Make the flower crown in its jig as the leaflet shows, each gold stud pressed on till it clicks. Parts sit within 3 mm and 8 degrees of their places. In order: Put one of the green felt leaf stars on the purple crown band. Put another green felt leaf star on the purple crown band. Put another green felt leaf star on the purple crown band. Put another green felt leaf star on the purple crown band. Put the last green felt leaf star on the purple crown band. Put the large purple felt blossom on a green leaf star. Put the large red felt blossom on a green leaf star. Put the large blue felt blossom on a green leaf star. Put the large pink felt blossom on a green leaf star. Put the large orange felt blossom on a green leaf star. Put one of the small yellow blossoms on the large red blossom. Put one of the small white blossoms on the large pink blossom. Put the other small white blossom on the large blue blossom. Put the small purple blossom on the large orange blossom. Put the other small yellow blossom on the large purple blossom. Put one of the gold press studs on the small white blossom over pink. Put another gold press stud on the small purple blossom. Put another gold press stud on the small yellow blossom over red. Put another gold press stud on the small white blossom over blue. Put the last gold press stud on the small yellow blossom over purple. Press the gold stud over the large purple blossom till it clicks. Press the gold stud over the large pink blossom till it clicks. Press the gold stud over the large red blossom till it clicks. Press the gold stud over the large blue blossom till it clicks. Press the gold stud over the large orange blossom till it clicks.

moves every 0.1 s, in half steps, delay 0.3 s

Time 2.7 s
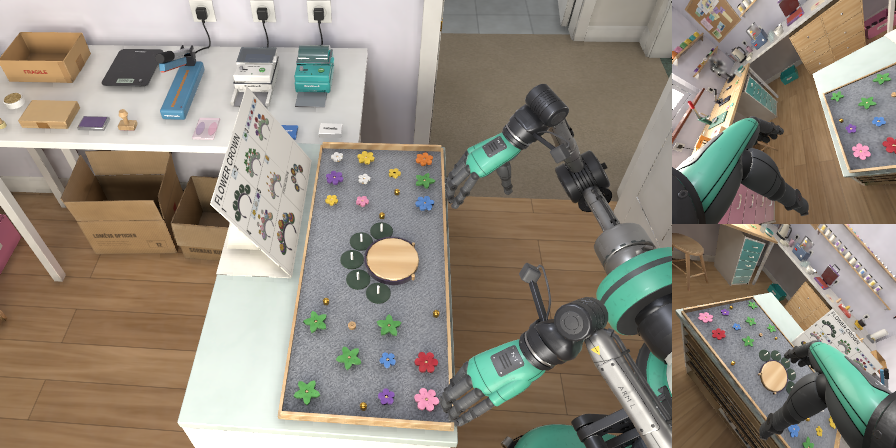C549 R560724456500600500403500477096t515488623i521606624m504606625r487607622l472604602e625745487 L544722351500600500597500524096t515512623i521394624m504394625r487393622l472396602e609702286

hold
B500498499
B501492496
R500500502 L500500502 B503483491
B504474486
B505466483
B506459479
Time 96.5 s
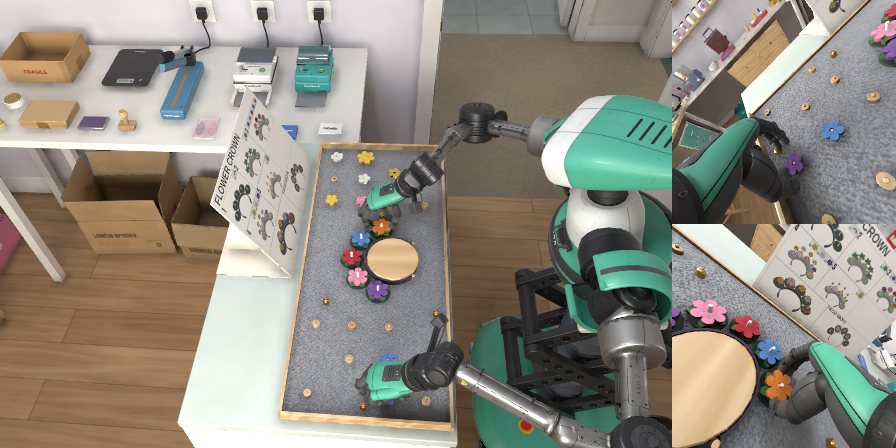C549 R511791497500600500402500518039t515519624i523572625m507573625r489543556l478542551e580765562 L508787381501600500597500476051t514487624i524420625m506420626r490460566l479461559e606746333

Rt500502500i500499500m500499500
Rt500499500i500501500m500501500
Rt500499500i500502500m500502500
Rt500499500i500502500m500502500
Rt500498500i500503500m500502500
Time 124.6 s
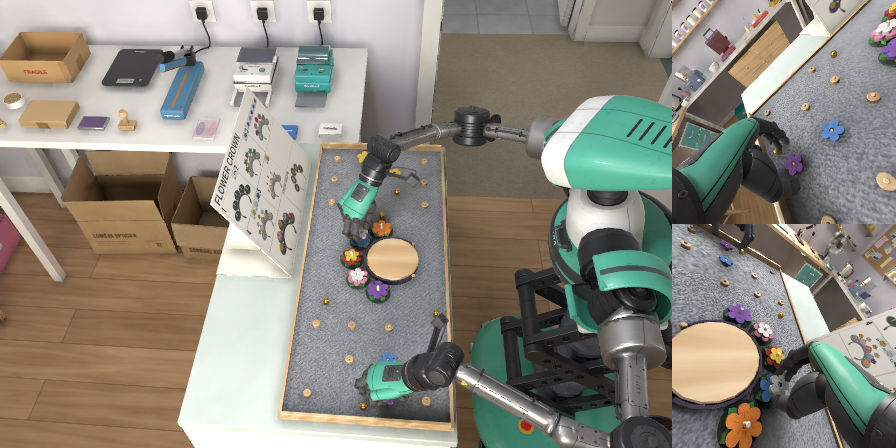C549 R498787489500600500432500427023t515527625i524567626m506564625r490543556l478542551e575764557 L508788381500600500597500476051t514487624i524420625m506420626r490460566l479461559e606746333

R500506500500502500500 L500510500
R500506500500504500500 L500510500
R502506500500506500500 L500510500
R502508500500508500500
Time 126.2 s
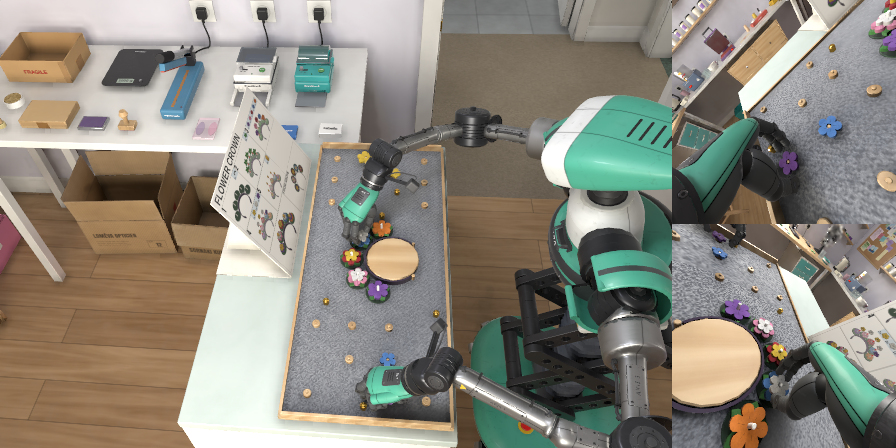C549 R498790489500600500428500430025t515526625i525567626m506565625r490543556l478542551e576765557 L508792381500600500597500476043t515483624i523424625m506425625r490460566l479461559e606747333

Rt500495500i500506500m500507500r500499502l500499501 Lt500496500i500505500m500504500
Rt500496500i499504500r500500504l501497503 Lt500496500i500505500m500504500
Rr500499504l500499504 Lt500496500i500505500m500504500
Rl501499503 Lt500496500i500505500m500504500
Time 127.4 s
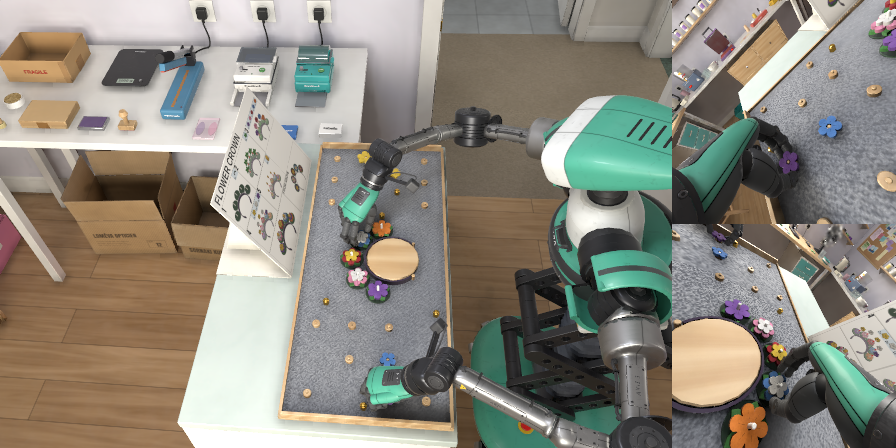C549 R498790489500600500428500430038t515520624i524573626m506573625r490540565l479539559e576765557 L508792381500600500597500476025t515476624i524434625m506437625r490460566l479461559e606747333

R504470508500504500500 L500468506r500500497l501499498
R514454529500512500500 L501448526500502500500t501490498i499506498r500500497l501499498
R523450553500520500500 L503440552500504500500r500500497l500499498
R532464578500524500500 L504452580500504500500l500500498
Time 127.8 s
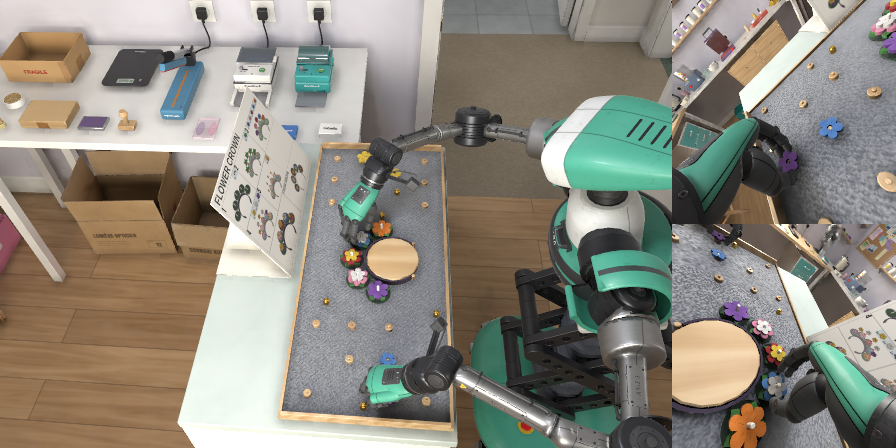C549 R498788489500600500427500431038t515520624i524573626m506573625r490540566l479539560e576765557 L508790381500600500597500476024t515474624i524434626m506437625r490460562l479460556e606746333

R537482594500526500500 L505474600500504500500r500499497l500500498e447474517
R539494598500528498500 L504490608500504500500e441470523
R539498598500526498500 L504494608500504500500l500499498e438470529
R541502598500526498500 L504502608500504500500e434476536
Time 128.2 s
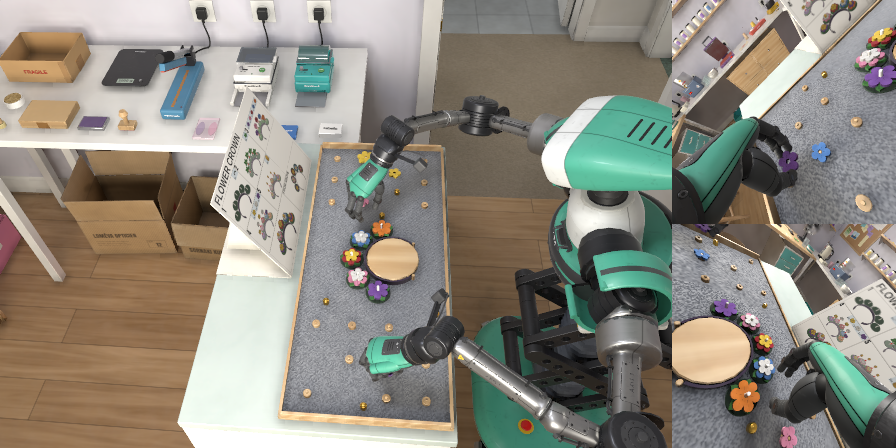C549 R504779502499600500418500442038t515520624i524573626m506573625r490540566l479539560e581762564 L509780394500600500596500473024t515474624i524434625m506438625r490460559l479460553e600744335

R539502598500526498500 L504500608500504500500m500503499r499499499e432476542
R539500596498526498500 L504500608500504500500e433474550
R539500594500526500500 L504498608500504500500
R537500584500524500500 L504498608502506500500
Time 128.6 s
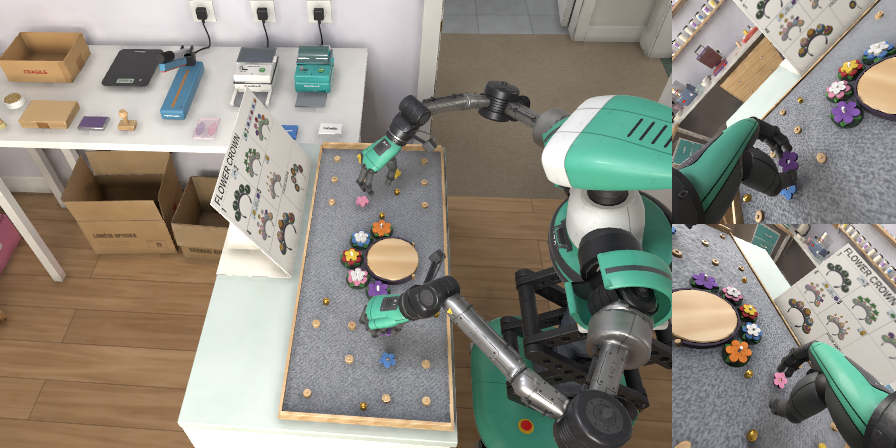C549 R513779523499600500408500460038t515520624i524573626m506573625r490540566l479539560e597760577 L509779417500600500596500471024t515474625i524434625m506438625r490459557l478459551e587738341

R530504572500520498500 L506500608
R523504559500516498500 L504498608500504502500e440478575
R519506547500512500500 L504500608500504502500e446476579
R512512531500508500500 L504500608500504500500e450484583
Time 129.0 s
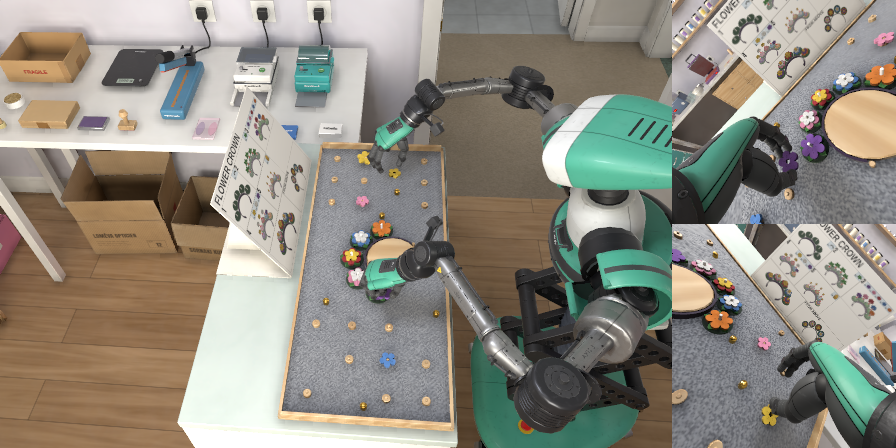C549 R521779542499600500403499477038t515520624i524573626m506573625r490540566l479539560e614755585 L510779440500600500594500467024t515474625i524434625m506438625r490458556l478459551e573733353

R507516518500504500500 L504498606502504500500e457486587
R502516506 L504498606502506500500
R502514500 L506500604t501488497i499507498r500499500
L505502598500504502500t501487497i499508498m500504498
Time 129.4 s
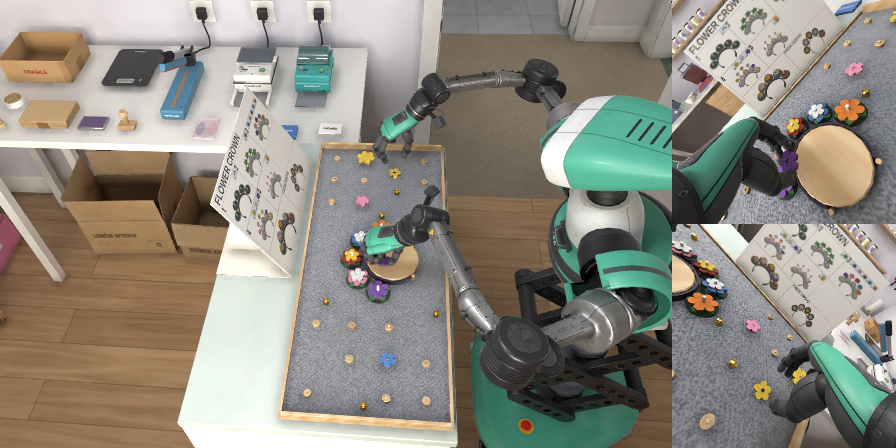C549 R524781550500600500401499485038t515520624i524573626m506573625r490540566l479539560e623752587 L511779463500600499594499465024t515474624i524434625m506438625r490458556l478459551e560729370

L503502586500504502500t502486496m500505498e484496577
R500498500500502500500 L504508570
L503512554502502500500i498509498
L502522534t501488497i498508498
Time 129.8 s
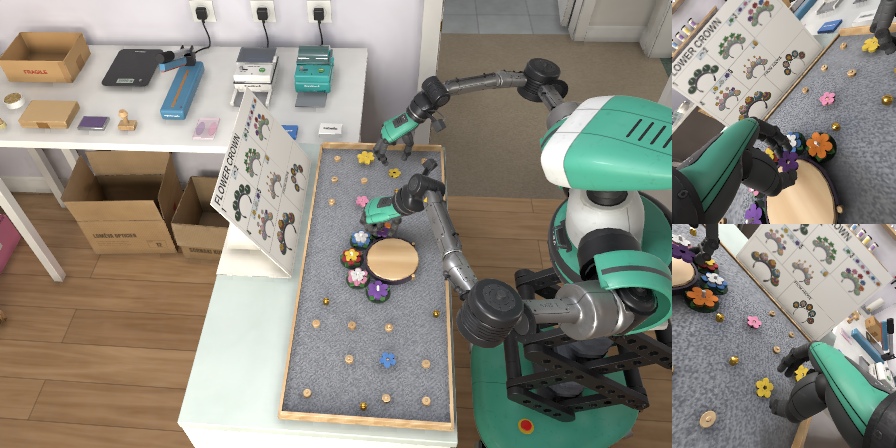C549 R524783551500600500401500485038t515520625i524573626m506573625r490540566l479539560e625751587 L512779485500600499592500461023t515474624i524434625m506438625r490458556l478459551e553728389

L499520518t500492498i499507498m500503499
L500520508i499507498
L500512502m500502499
L500506500t501490498
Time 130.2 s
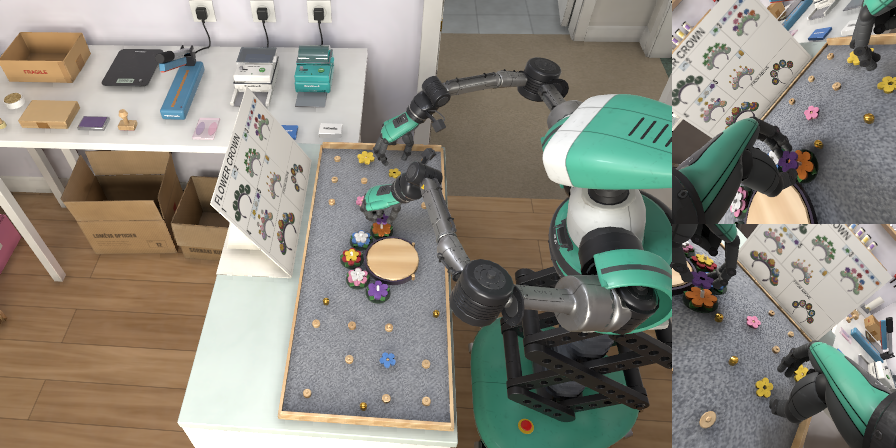C549 R524783551500600500401500486038t515520624i524573626m506573625r490540566l479539560e625751587 L513783495501600500592499460023t515474624i524434626m506438625r490457556l478459551e552729400

hold
R500500500
hold
hold
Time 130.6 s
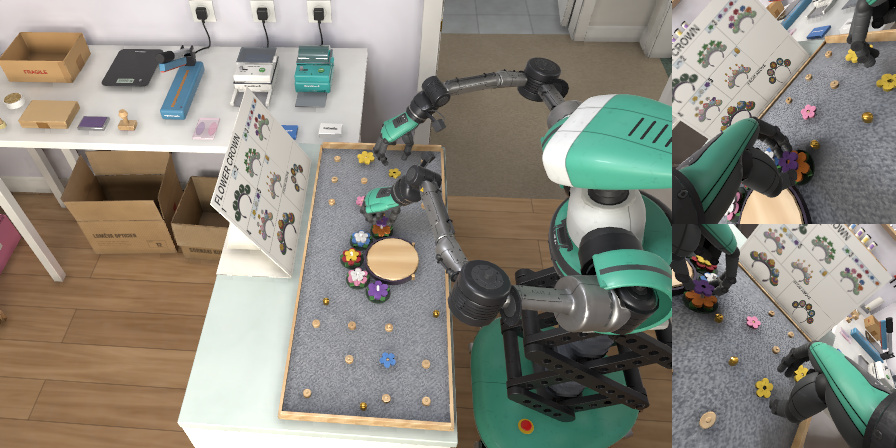C549 R524783551500600500401500486038t515520624i524573626m506573625r490540566l479539560e625751587 L512785496500600500592500460024t515474624i524434625m506437625r490457556l478459551e551730401

hold
Rt500498500i500503500m500498499
Rt500490501i498512501m499487492
Rt500479501i495523501m499473473
Rt500473499i494526498m500474462
Rt501478497i494518496m501487465
Ri496508497m501499479
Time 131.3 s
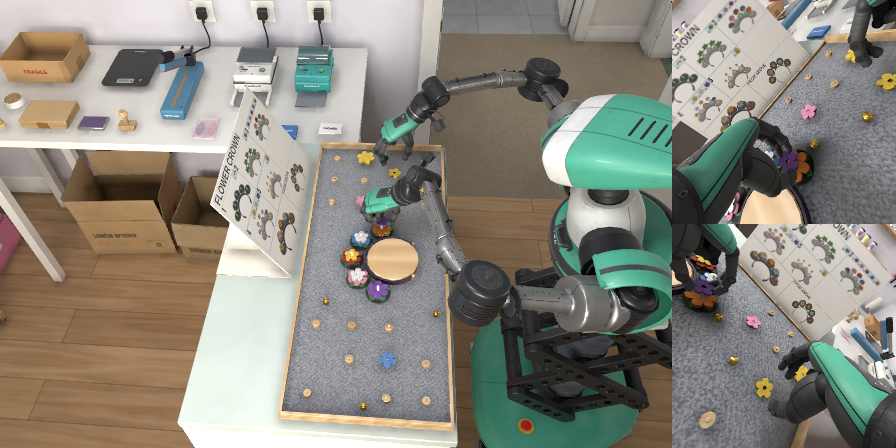C549 R524783551500600500401500486044t515514625i523582627m506564619r490540566l479539560e625751587 L512785496500600500592500460023t515474624i524434625m506437625r490457556l478459551e551730401

Rm500499489
Rm500499495
Rm500499497
hold
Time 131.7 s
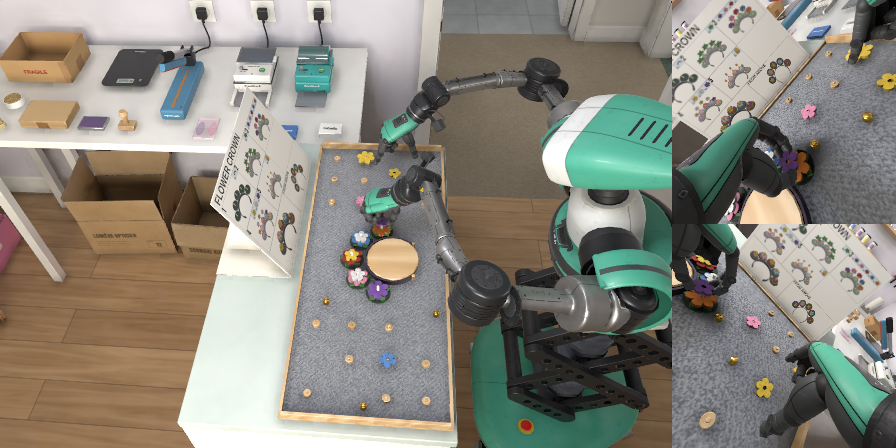C549 R524783551500600500401500486070t515489623i516602625m506545578r490540566l479539560e625751587 L512785496500600500592500460023t515474624i524434625m506437625r490457556l478459551e551730401

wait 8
L502498498
L502500498
L502500498
L502504498
L502504498
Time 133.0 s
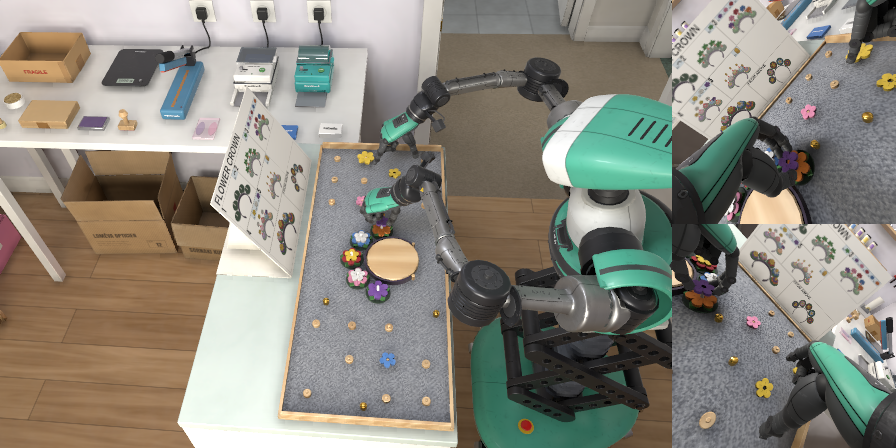C549 R524783551500600500401500486071t515488623i515603625m506544574r490540566l479539560e625751587 L513785495500600500592500460023t515474624i524434625m506437625r490457556l478459551e551730401

L502504500
L500504500
L500506500
L500506500
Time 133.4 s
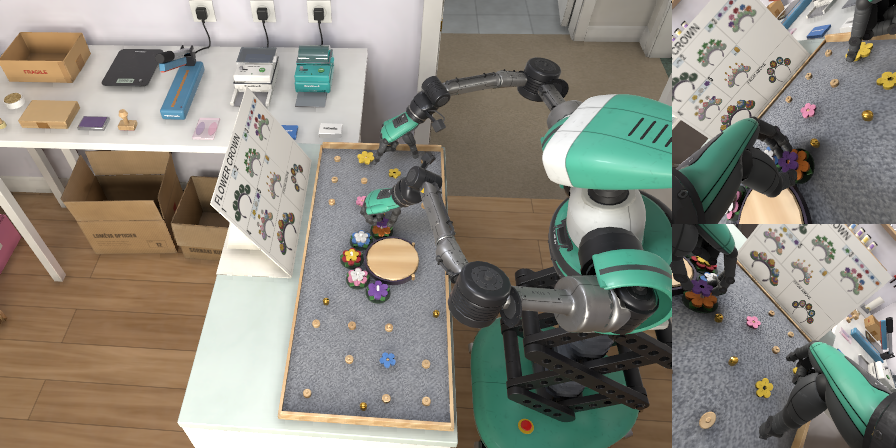C549 R524783551500600500401500486071t515488623i515603624m506544574r490540566l479539560e625751587 L513786495500600500592500460023t515474624i524434625m506437625r490457556l478459551e551730400

L502506500500496500500t502490498m500501500
L502506500500492500500
L502508500500492500500
L500506500500494502500
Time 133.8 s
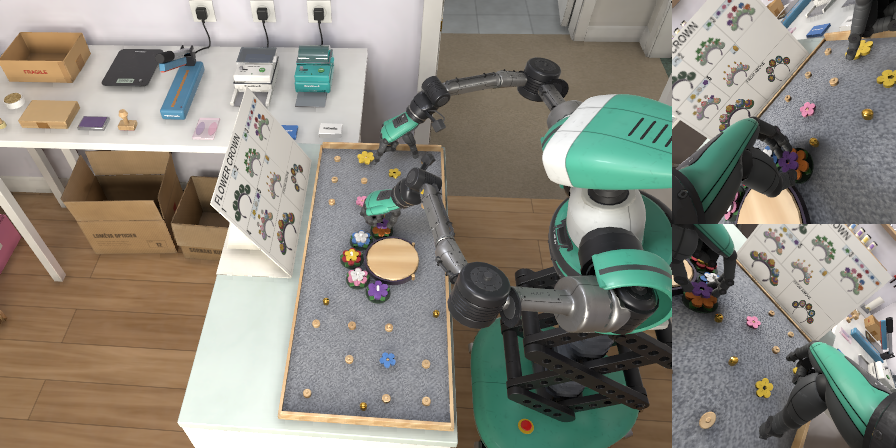C549 R524783551500600500401500486071t515488623i515604624m506544574r490540566l479539560e625751587 L513787495500600500592500460023t515474624i524434625m506437625r490457556l478459551e551731401

hold
L500500500
hold
hold
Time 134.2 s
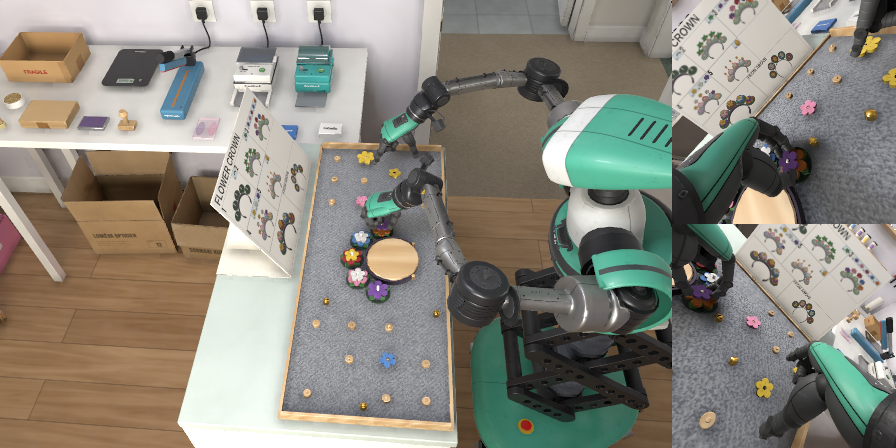C549 R524783551500600500401500486071t515488623i515604624m506544574r490540566l479539560e625751587 L513788495500600500594500465024t515474624i524434625m506437625r490457556l478459551e551731402

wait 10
Rt500509502i500497501 Lt501494499i499505499
Rt500515502i500491501 Lt500498500i500502500m500501500
Rt500515499i500488501 Lt500501500i500499500m500499500
Rt500512494i500491500 Lt500501500i500499500m500498500
Rt500511487i500496498 Lt500502500i500498500m500497500
Rt500510485i499494490 Lt500502500i500498500m500497500
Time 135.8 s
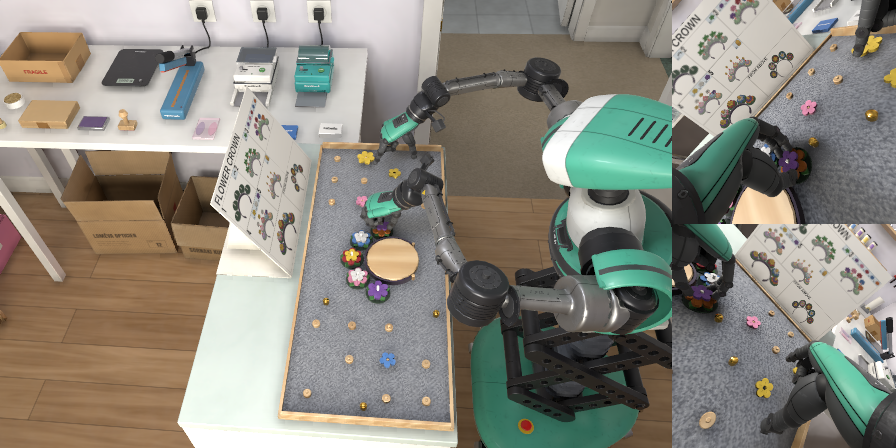C549 R524783551500600500401500486061t516496624i515599626m506544574r490540566l479539560e625751587 L513789495500600500594500465025t515475624i524433626m506437625r490457556l478459551e551731402

Rt500510488i500490484 Lt500505500i500495500m500493500r500501502l500501501
Rt500505494i501490484 Lt500503500
Ri501491491 Lt500501500i499498500m500495500r500502506l501502505
Rt501502500i501497497 Lr500501504l501501504
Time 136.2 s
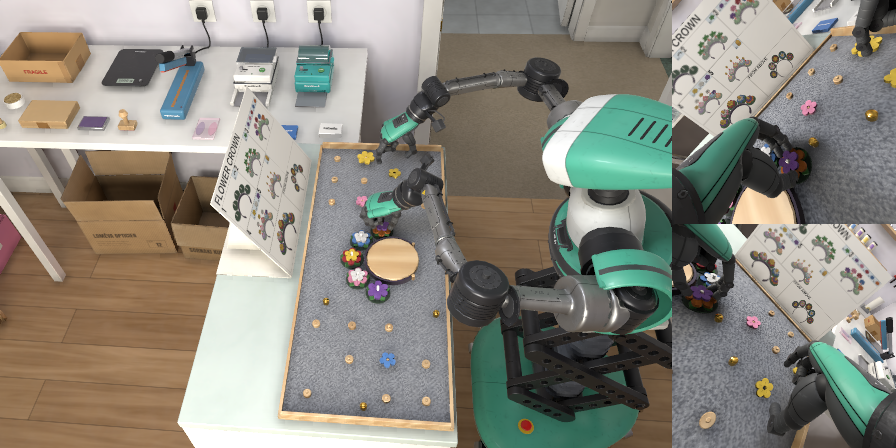C549 R524783551500600500401500486038t516513613i515587624m506544574r490540566l479539560e625751587 L513789495500600500594500465029t515477624i525431626m506434625r490457556l478459551e551731402

Rt500502500i500497499
Ri500498499r500500499 Lr500500502l500500502
Rt500504499i501495499m500500497r500500498l500500498 Lr500500502
Rt500500499i500499500m500499500r499500500l501500500 Lr500500502l500500502
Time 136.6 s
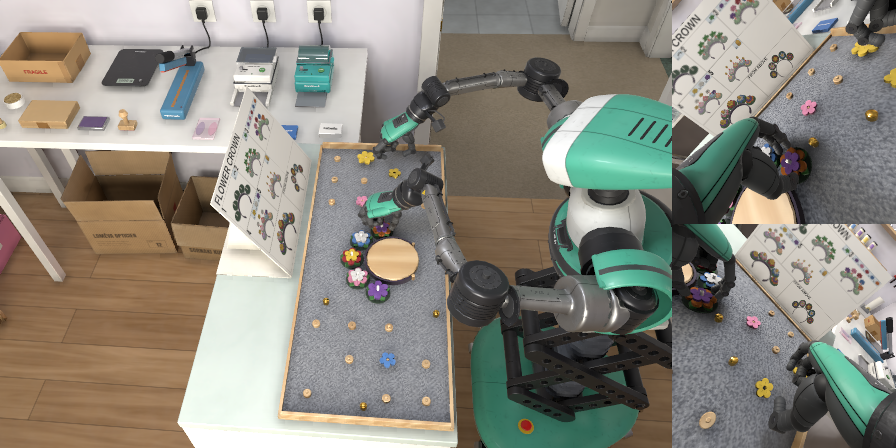C549 R524783551500600500401500486026t516518607i516575608m506544574r490540566l479539560e625751587 L513789495500600500594500465037t515479624i524428626m506428625r490460561l479461555e551731402

R500502500t500503499i500497499m500500499r500500499l500500499 L500496500r500500502l500500502
R500510500t500499500i499502500m500500502r500500501l500500501 L500484498r500500502
R500520500500498500500i500502501 L499472490r500500502e504482494
R500530500m500500501 L496460466500498498500l501500501e508472471
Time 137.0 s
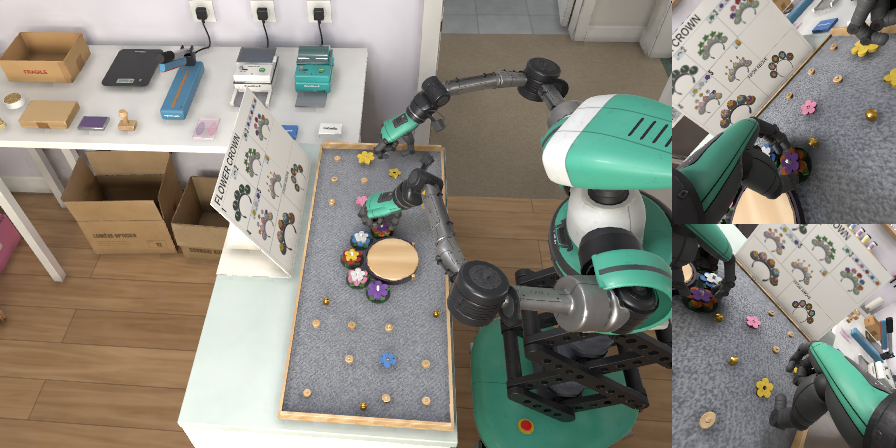C549 R524783551500600500401500486021t516521606i517572607m506543573r490540565l479539559e625751587 L513789495500600500594500465037t515479624i524428626m506427625r490459564l478461558e551731402

R500536500 L492454436e511480441
R500526498500500500500 L489464410500498500500e515490417
R500518498 L486486397e519500411
R500508498 L484494393500498500500e525504410
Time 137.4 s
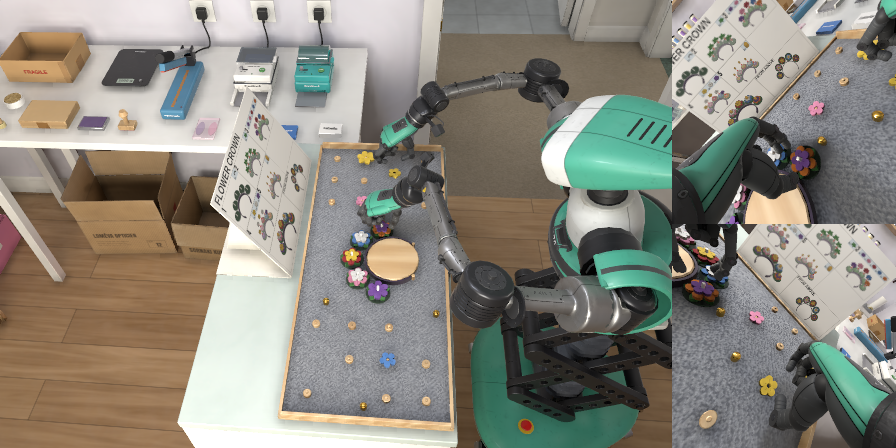C549 R524789551500600500401500485023t516521606i517574608m506544574r490540566l478539559e625751587 L512782491500600500594500466037t515479624i524428626m506427625r490460566l479461559e552728399

R500504500 L486500391e531510410
L488500390498496498500e537512412
L488500390e542514418
L486500393e546514423
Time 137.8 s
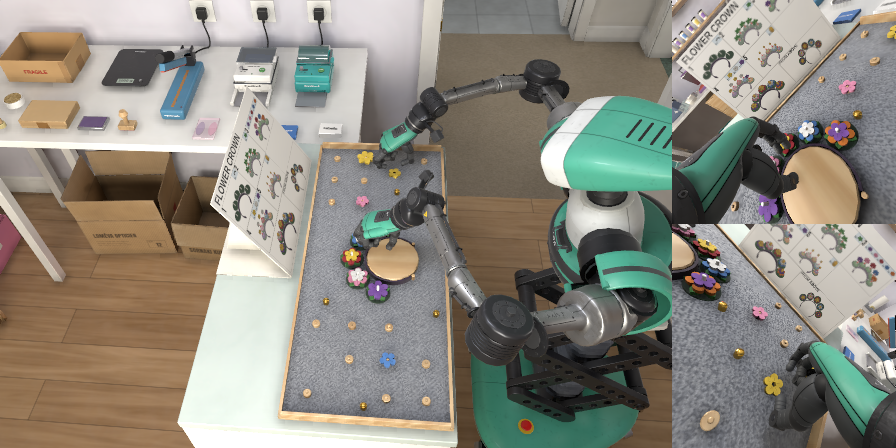C549 R524792551500600500401500485023t516521606i517574608m506544574r490540566l478539559e625752587 L509779469500600501595500467037t515479624i524428626m506427625r490459566l479461560e556727380

L486500393500498500500e550516427
L486498393e554518431
L486500391500498500500e555520439
L486498391
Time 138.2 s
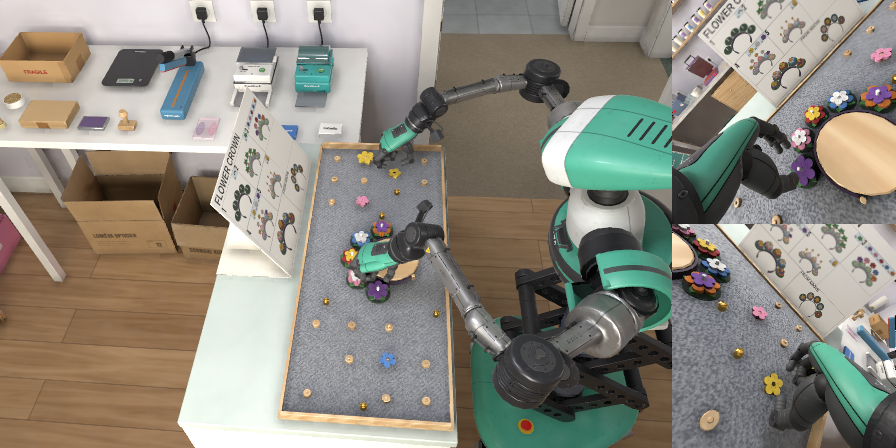C549 R524792551500600500401500485023t516521606i517574608m506544574r490540566l478539559e625752587 L506779446500600500595500469037t515479624i524428626m506427625r490459566l479461560e565730362

L486500391498496498500
L486500393
L486500393500498500500
L486500393500498500500
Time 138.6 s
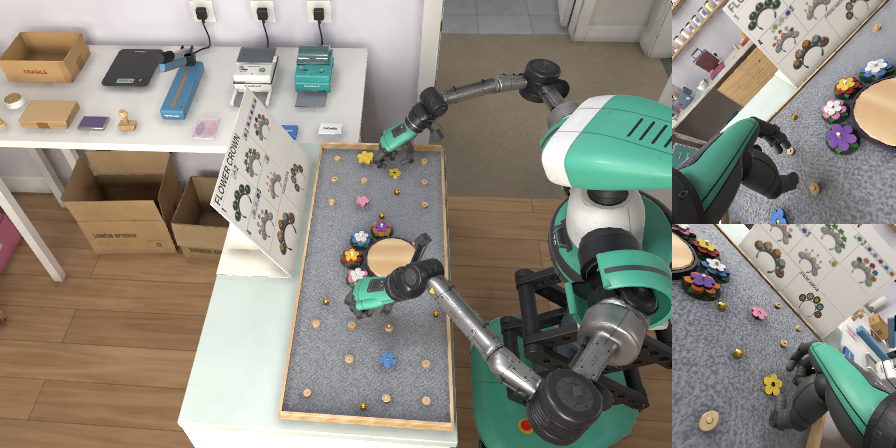C549 R524792551500600500401500485023t516521606i517574608m506544574r490540566l478539559e625752587 L503779422500600500596500470037t515479624i524428626m506427625r490459566l479461560e577735348

L486500393500496500500
L486500399
L489504406
L490512422498498500500
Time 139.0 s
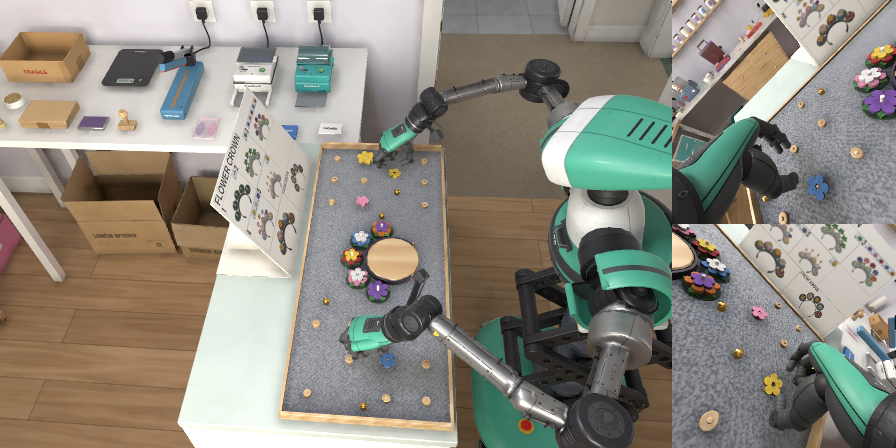C549 R524792551500600500401500485023t516521606i517574608m506544574r490540566l478539559e625752587 L500779399500600500596500472037t515479624i524428626m506427625r490459566l479461560e588739340

L493520438
L496526460
L499528478
L500524492
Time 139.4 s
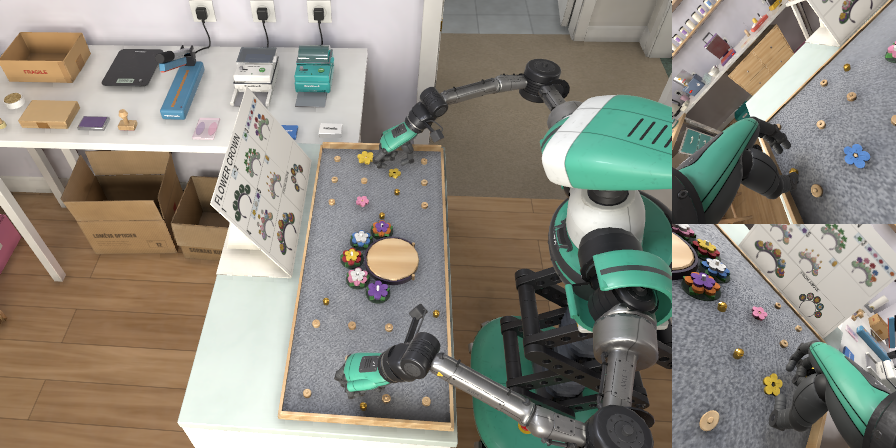C549 R524792551500600500401500485023t516521606i517574608m506544574r490540566l478539559e625752587 L498781381500600500597500474037t515479624i524428626m506427625r490459566l479461560e595742336

L500516498
hold
L500502502
hold
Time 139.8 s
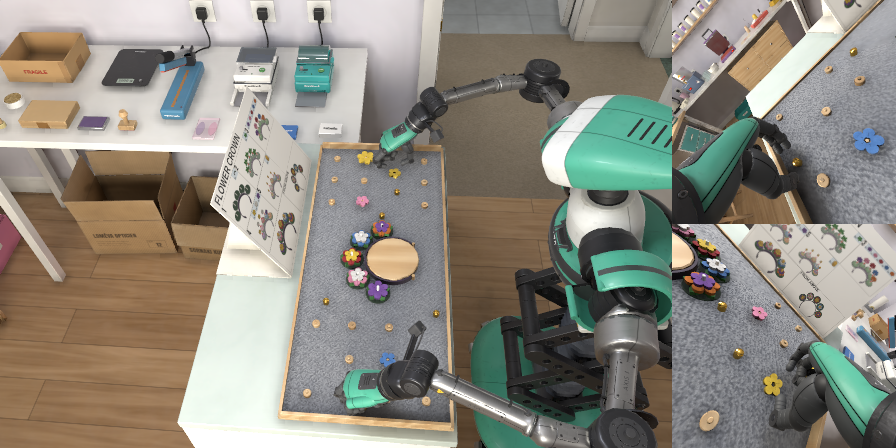C549 R524792551500600500401500485023t516521606i517574608m506544574r490540566l478539559e625752587 L497786376500600500597500474037t515479624i524428626m506427625r490459566l479461560e597744336

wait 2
R502500500
R502504500
R502508500500502500500
R500510500
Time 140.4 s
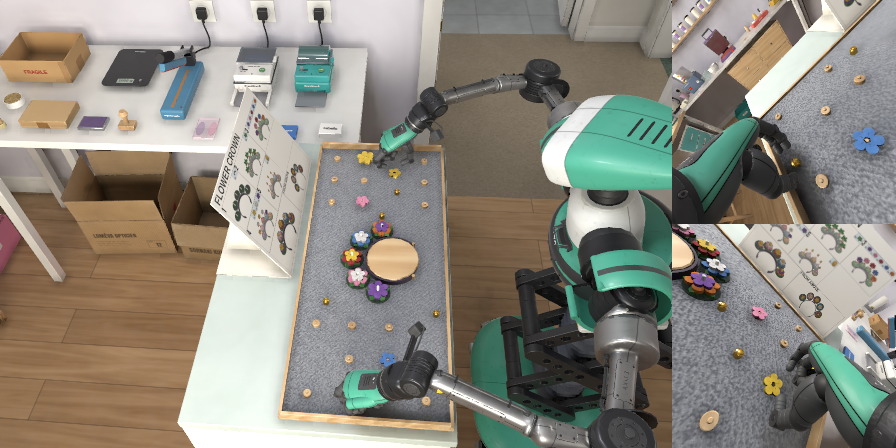C549 R524792551500600500401500485023t516521606i517574608m506544574r490540566l478539559e625752587 L497787377500600500597500474037t515479624i524428626m506427625r490459566l479461560e597744336

R500512500
R500512500
R500510500
R500510500
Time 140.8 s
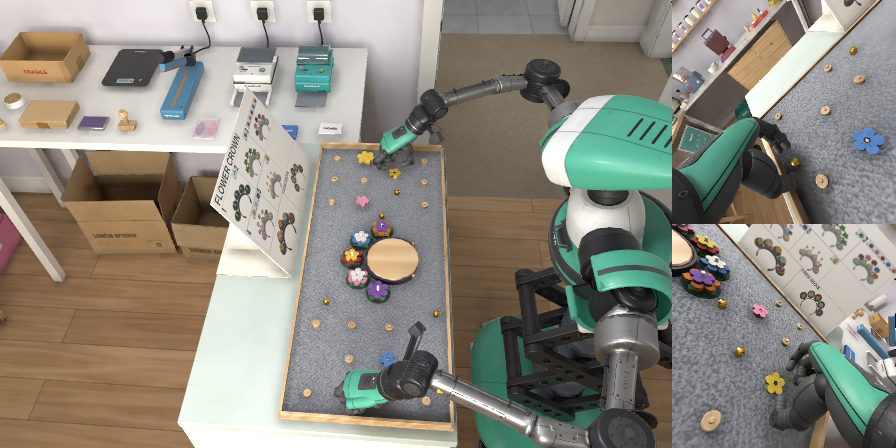C549 R524794551500600500401500486023t516521606i517574608m506544574r490540566l478539559e626752587 L497787377500600500597500474037t515479624i524428626m506427625r490459566l479461560e597744336

R500510500
R502508500
R502506500
R500506500
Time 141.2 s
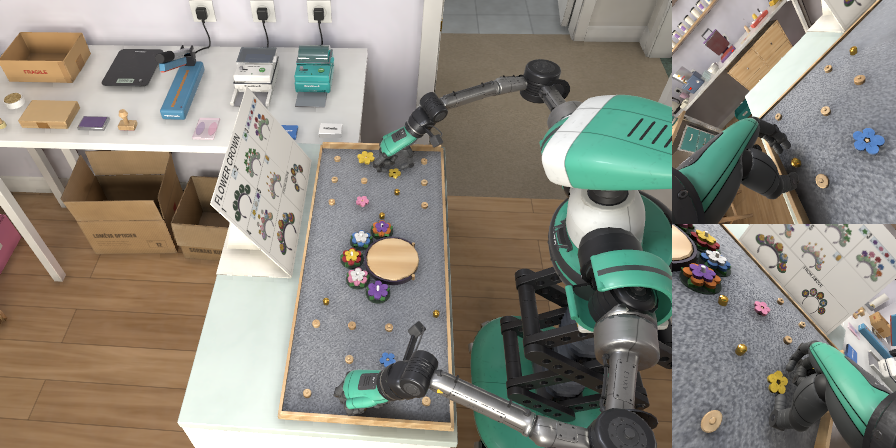C549 R524796551500600500401500486023t516521606i517574608m506544574r490540566l478539559e626752587 L497787377500600500597500474037t515479624i524428626m506427625r490459566l479461560e597744336

hold
R500504500
R500504500
R502504500
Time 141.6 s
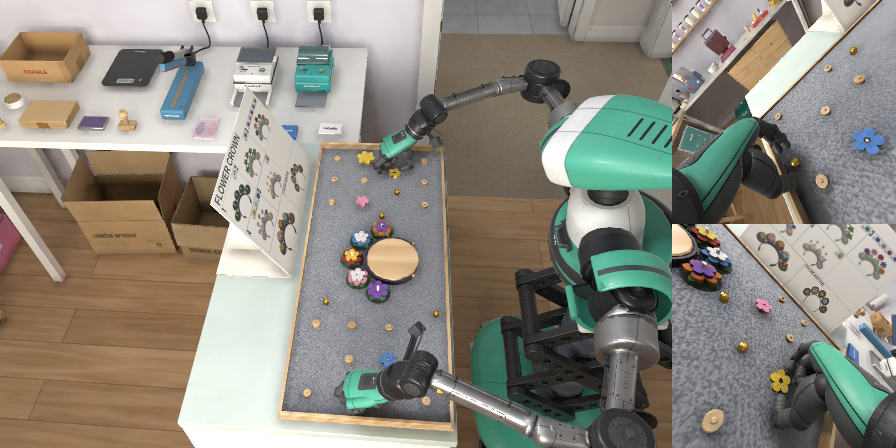C549 R524798551500600500401500486023t516521606i517574608m506544574r490540566l478539559e626752587 L497787377500600500597500474037t515479624i524428626m506427625r490459566l479461560e597744336

R502506500
R500500500
hold
Ri499500500
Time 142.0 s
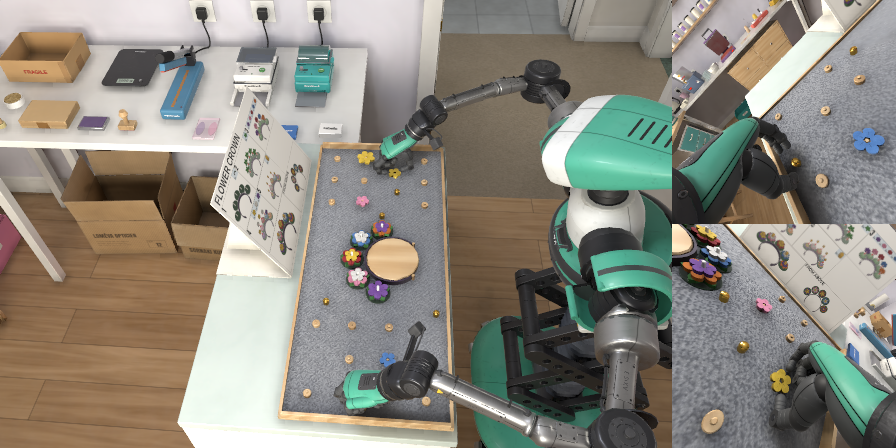C549 R524798551500600500401500486023t516521606i517574607m506544574r490540566l478539559e626752587 L497787377500600500597500474037t515479624i524428626m506427625r490459566l479461560e597744336

hold
hold
hold
hold
hold
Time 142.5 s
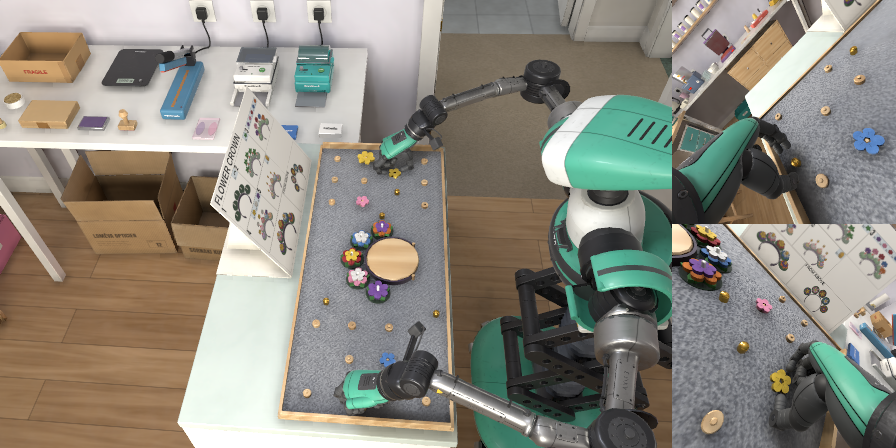C549 R524798551500600500401500486023t516521606i516573607m506544574r490540566l478539559e626753587 L497787377500600500597500474037t515479624i524428626m506427625r490459566l479461560e597744336

Rt501502500i500498500
Rt501505500i501495500
hold
Ri500495500
R502498500t500502500i500496500
Ri500495500
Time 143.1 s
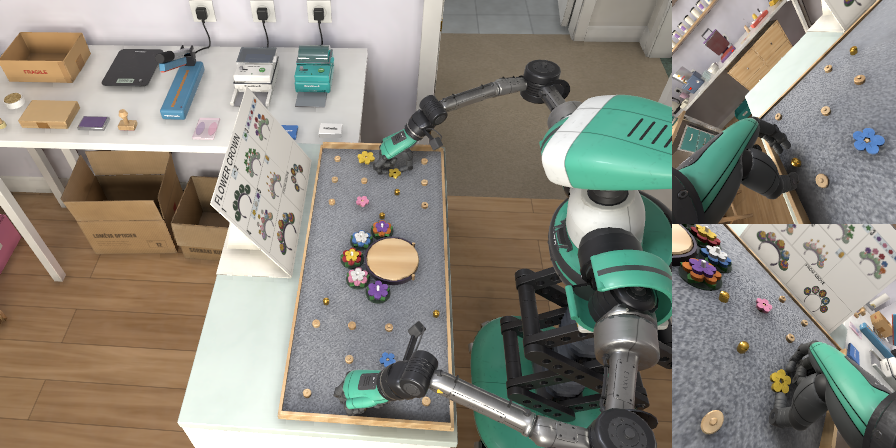C549 R524798551500600500401500486018t517524606i517570607m506544574r490540566l478539559e626753587 L497787377500600500597500474037t515479624i524428626m506427625r490459566l479461560e597744336

Rt500498500i500499500
R500500500t500502499i500497499m500500498r500501498l500500499
Rt500506498i501494497m500500497r500500497l501500497
Rt500508498i501493497m500500497r500500497
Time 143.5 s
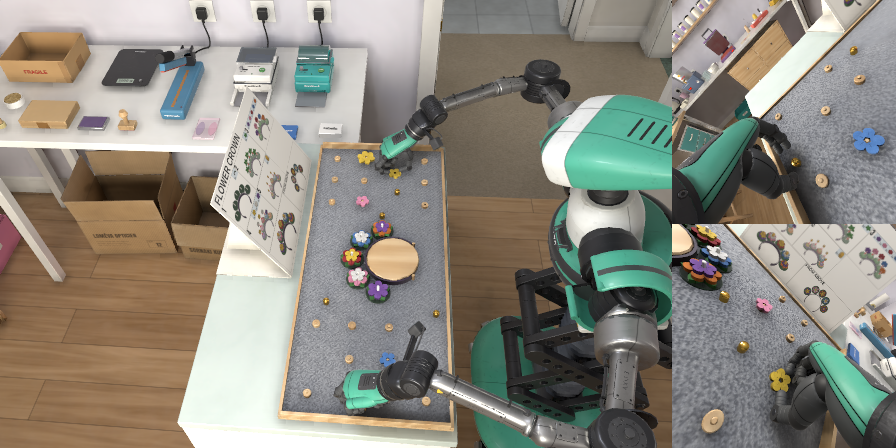C549 R524798551500600500401500486013t517526606i517565608m506543574r490540566l478539559e626752587 L497787377500600500597500474037t515479624i524428626m506427625r490459566l479461560e597744336

R500498500t501507498i501493498m500500497r500500497l501501497
R500488500m500500497r500500497
R500472498i502492497m500500497r500500497l500500498
R499446490500496500500m500500497r500500497l500500498
